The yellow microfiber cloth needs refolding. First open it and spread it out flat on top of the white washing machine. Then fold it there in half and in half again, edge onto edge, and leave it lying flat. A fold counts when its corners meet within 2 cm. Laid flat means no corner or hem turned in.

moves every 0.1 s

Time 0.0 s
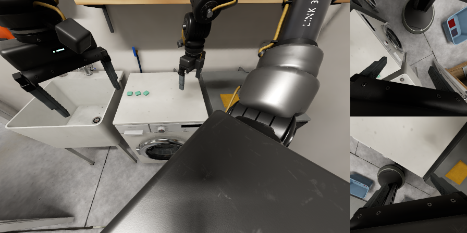C552 R518585366500600500568500573110e574493349 L452549301500600500432500427110e436469232

R500500500500500500491
R511506505500503500500
R527515512500509500482
R540522518500513500500
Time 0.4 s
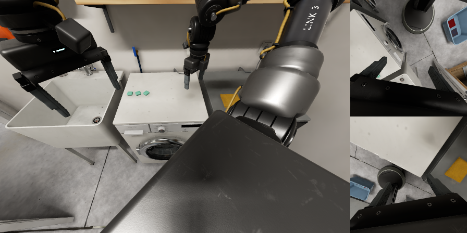C552 R525589369500600500574500567092e579497350 L452549301500600500432500427110e437469233

R544525520500514500490
R544526520500514500500e531524497
R543524519500513500491e526517493
R543523519501514499500e525517492
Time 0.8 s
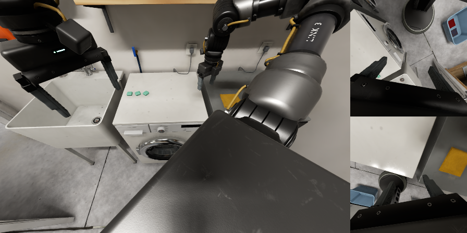C552 R542599377499600499586501552073e592507348 L452549301500600500432500427110e436469232

R543523519501514499491e523520493
R544524520501514499500e521519493
R545525521500514499490e517515494
R543525520500513500500e513512495
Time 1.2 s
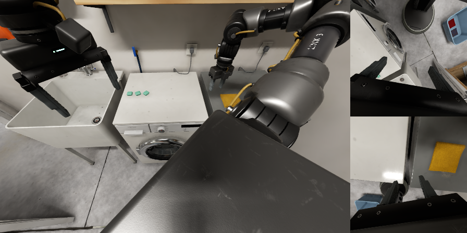C552 R560609385500600499594501534054e600515346 L452549301500600500432500427110e436469232

R543524520500514500491
R542523519501514499500
R543523519501514499491
R543524519501514499500
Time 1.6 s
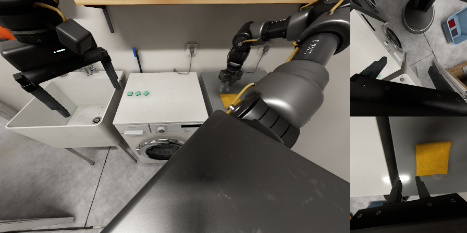C552 R578619393500600500599500515036e604520345 L452549301500600500432500427110e436469233

R544524520500514500500
R533518515500510500500
R516508508
R503500501501501499500
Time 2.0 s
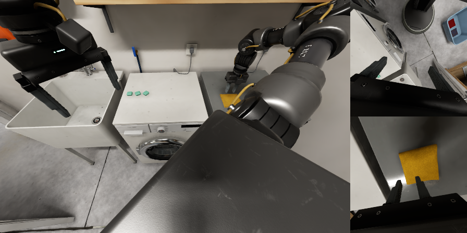C552 R589626397499600499600501503036e604525346 L452549301500600500432500427110e436469232

R499498499
hold
R499500500
hold
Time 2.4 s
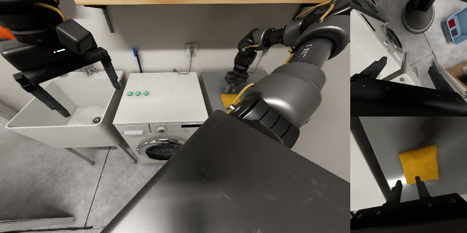C552 R589625398500600500600500503036e605524346 L452549301500600500432500427110e436469233

hold
R499500500
hold
hold
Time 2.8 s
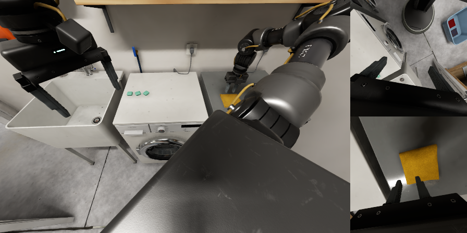C552 R589625398500600500600500503036e605525346 L452549301500600500432500427110e436469233

hold
R502511500
R503522500500501500500
R504528500
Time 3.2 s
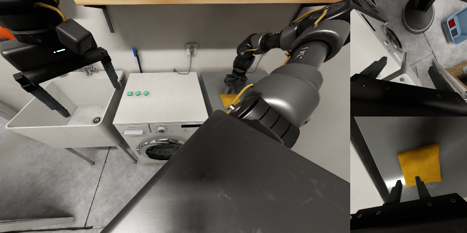C552 R590631398500600500600500502036e605527347 L452549301500600500432500427110e436469233

R505527501500501500500
R504527500500501500500
R504525500
R502519500501501500500
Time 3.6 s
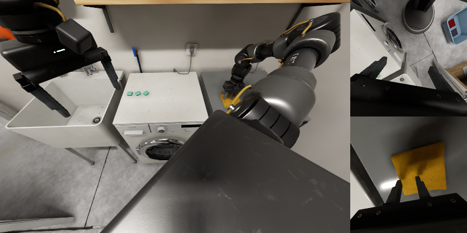C552 R591642398500600499600500501036e604534349 L452549301500600500432500427110e436469233

R501512500
R500508500
R500507499
R499505499
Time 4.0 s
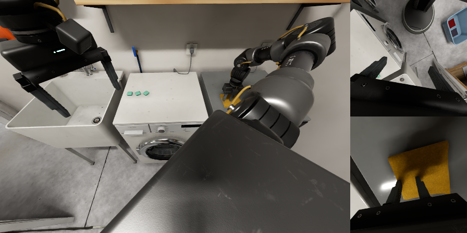C552 R592646398500600500600500501036e604537350 L452549301500600500432500427110e436469233

hold
hold
R500502500
R500504500
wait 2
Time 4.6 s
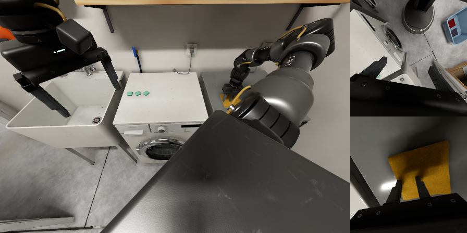C552 R592646398500600501600500501036e604537351 L452549301500600500432500427110e436469233

hold
R500505500
R500506500
hold
hold
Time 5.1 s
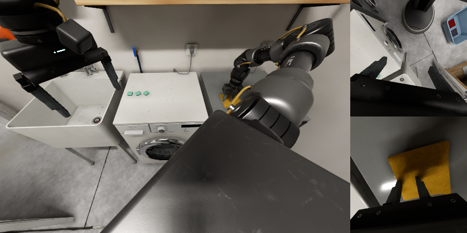C552 R592646398499600501600501501036e604538351 L452549301500600500432500427110e436469233

hold
R500506500499500499493
hold
R500506500499500500493
hold
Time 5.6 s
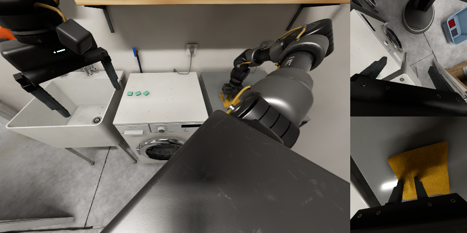C552 R591646399499600500600501501029e605538351 L452549301500600500432500427110e437469233

R501506499500500499500
hold
R501506500500500499492
hold
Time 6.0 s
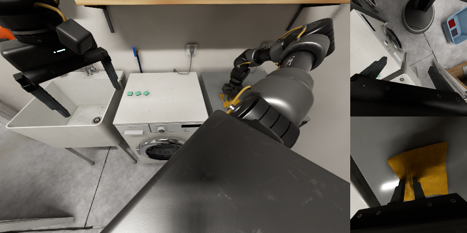C552 R591646399499600501600501500022e605538351 L452549301500600500432500427110e437469233

hold
hold
R501506500499500499492
hold
hold
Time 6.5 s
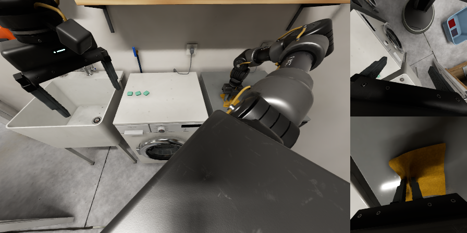C552 R591646399500600500600500500015e604538351 L452549301500600500432500427110e437469233

hold
R501507499500500500494
hold
hold
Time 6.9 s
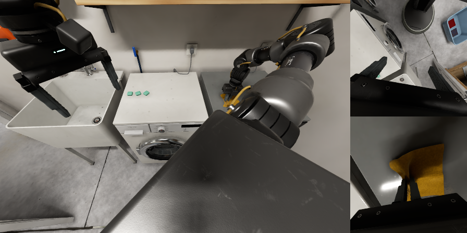C552 R591646399500600501600500500009e605538351 L452549301500600500432500427110e437469233

hold
R501507500499500500495
R501507500499500500495
hold
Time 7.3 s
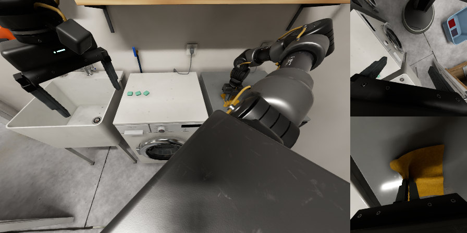C552 R591646399500600501600500500006e605538351 L452549301500600500432500427110e437469233

hold
hold
hold
R495496499502500502500 L499506503500496498495
R488484500504500504500 L498511504500491496490
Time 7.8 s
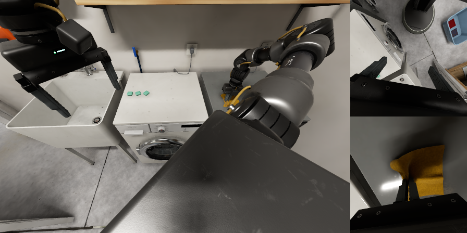C552 R591645398499600501600501500005e605537350 L451550301501600500433501426110e435470233

R484475501506500506500 L496514503500489495500
R482469500507499507500 L494515501501489495495
R476466498508498507500 L493515501501488494500
R470464498508496507500 L494516502501487494494
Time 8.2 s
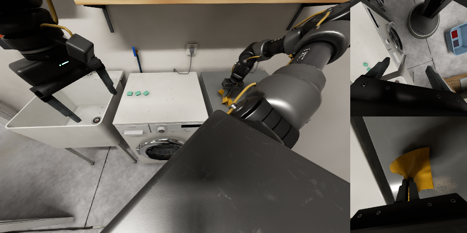C552 R583634398490599511600510502005e607526344 L450556302508600501446506416095e426473235

R467464500508495507500 L495517504500487494500
R465467500508494507500 L495518505500487494496
R458479498506491504500 L494518504501486493500
R449491496504488502500 L494518503501485493494
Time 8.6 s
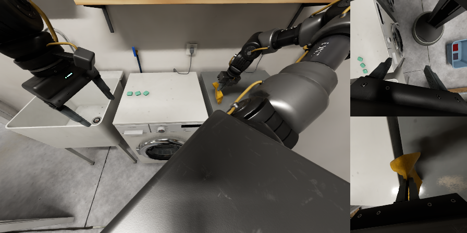C552 R568621398481596520598517513005e609520339 L447563304517599504464510407085e415479238

R445499496502487500500 L493518504501485493500
R444500497502487500500 L493519505501486494496
R446501496502487500500 L494518505501486494500
R446501495502487500500 L494517504501486493494
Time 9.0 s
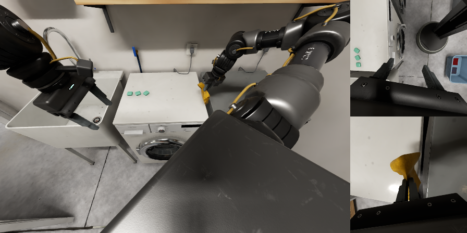C552 R545621396477595519594516531005e605529347 L445571306524597510485513402075e405486238

R449500496502488499500 L495516503501487493500
R453500496502489499500 L494515503500488494500
R463501497502491500500e479570520 L495513503500490496496
R474501499501494499500e478545516 L497509503500493497500
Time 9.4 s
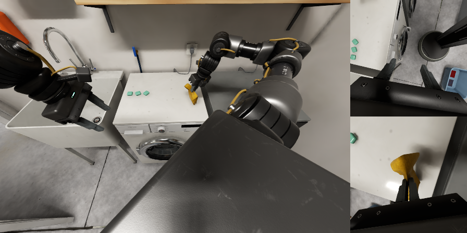C552 R527621395475595518588514545005e598554357 L443577307530594515504514401065e397493239

R481500500500495499500e480521513 L499506502501495497500
R482499500500496498500e482506512 L499505501501496498500
R483501498500496498500e483500511 L497506500500495498500
R482501499500496498500e483497511 L497506501500495498494
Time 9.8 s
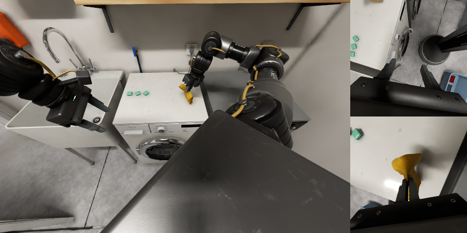C552 R519621395476596517585512551005e590559362 L442580308532593517511515402065e393496239

R478502500500495498500e478497513 L497508502500494497500
R469502499500494497500e469495517 L497511502501492496500
R463502499500493496500e462492519 L495513503501490495496
R457502499500491496500e456493519 L493514503501489495500
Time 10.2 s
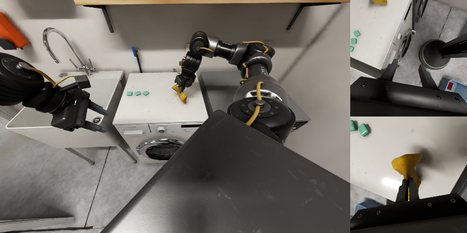C552 R507622394479597514581509558005e578557368 L440584309535591522523514404055e388501238

R454502499499490495500e450493518 L493515504500488494495
R452503499499490495500e446490516 L494516504500487494500
R456503499500491496500e450487513 L494515504500487494500
R473502499500494498500e471491506 L496510502
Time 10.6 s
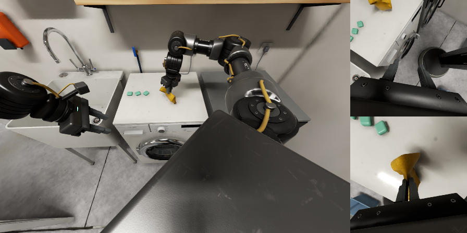C552 R488624394484598511573505568005e557553375 L438590311538588528541512409050e383508237

R491500499e491496502 L499503500501497499500
hold
hold
hold
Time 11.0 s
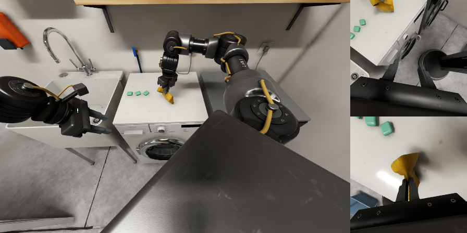C552 R486624394484598510572505569005e555552376 L437591311538588530543512411050e382509237

hold
L498500500
R499499499 L498500499
hold
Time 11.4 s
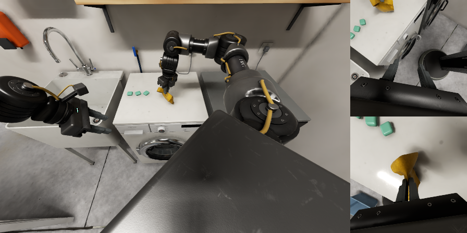C552 R486624394484598510572505569005e555552376 L437591311538588530543512411050e382509237

R500499500
L500500500
hold
hold
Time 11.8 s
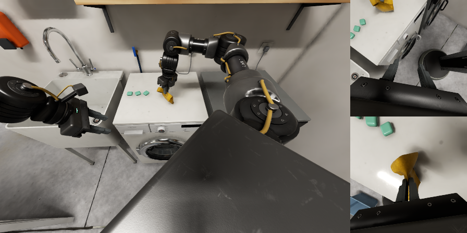C552 R486624394484598510572505569005e555552376 L437591311538588530543512411050e382509237

R485511489499497497500e480495503 L497506501500495498494
R471522480498494494500e459491504 L495512503500491495489
R465525478498493493500e451490503 L492516504500488494500
R467521482497494494500e454491500 L491515504501488494484
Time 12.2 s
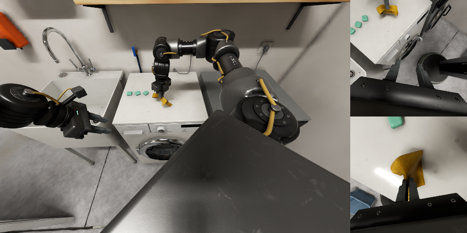C552 R477630388490599507568502574005e542549377 L436595312539586534553509416039e379513236

R471519484497494495500e456490498 L494514503501489495500
R475518484497494495500e457495496 L497512503501489495496
R478516484498496496500e465502496 L496513503500489495500
R480514482498498497500e471508495 L494514503500489495496
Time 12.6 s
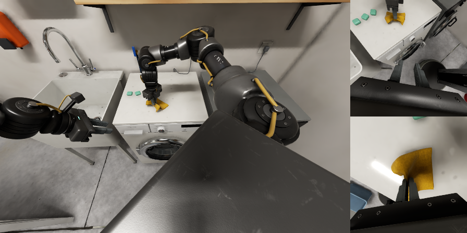C552 R466638382496600502562500578005e524547376 L433600314539582541566505425030e375520235

R481512482498500497500e474506496 L493513504501490495500
R483513482498500497500 L494513503501490495496
R487514486 L495511503501491496500
R492513490 L497508502500493497500
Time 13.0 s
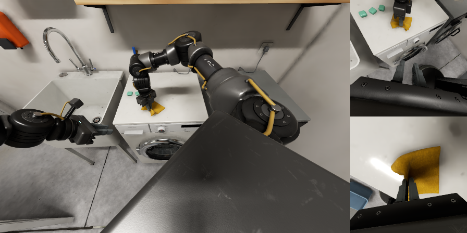C552 R459644375500600500562500579005e515551373 L431606315539579547576501435022e372527234

R497509495 L499504501
L500501501500498500500
hold
L500500500500500500500
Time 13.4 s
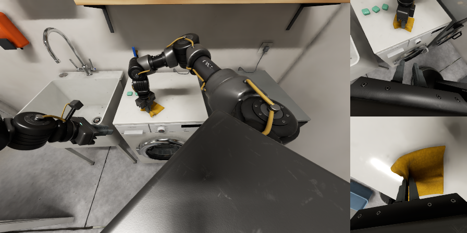C552 R458646374500600500562500579005e513553373 L430607316538579549579500439022e371529234

hold
R501502500500500500535
hold
hold
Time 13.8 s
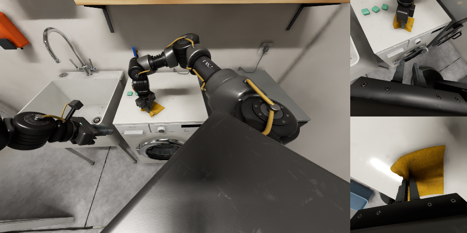C552 R458646374500600500562500578014e513553373 L431607316538579548579500438022e371529234

R500501500
hold
hold
R501494500
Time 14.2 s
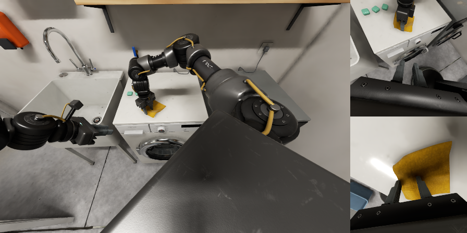C552 R458646374500600500562500578040e513553373 L431607316538579548579500438022e371528234

R501483500e502484500
R502476500500496499497e501475500
R504477498500488497500e497476498
R506482496500482495500e495477497
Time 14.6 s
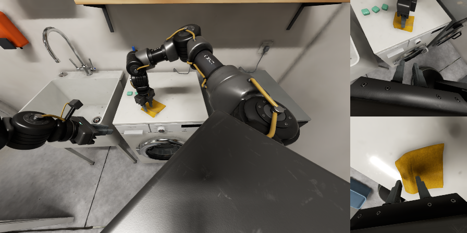C552 R459638373501600500556499583037e513545373 L431607316538579548579500438022e371528234

R507485495501481495500e492477495
R506488496501481495497e492480495
R505494496501480495500
R503499496500480495500
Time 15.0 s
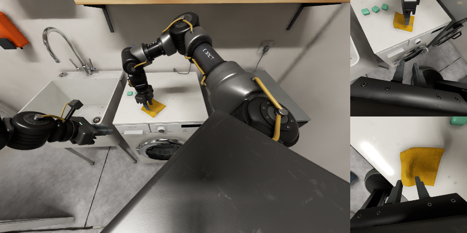C552 R461633372508600503531495595034e510537371 L431607315538579548579500438022e372528234

R502501496500481495500
R502501497501481495497
R503501496501480495500
R503500496501480495500
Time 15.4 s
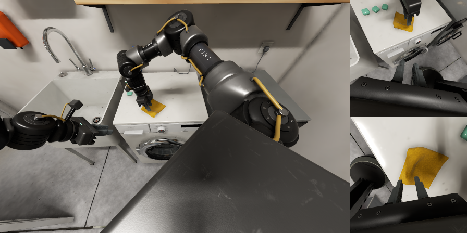C552 R462634370514599507503493600031e506536369 L431607315538579548579500438022e372528234

R502500496501480495500
R502501496501480495497e489493494
R502501497500480495500
R502500497500481495500
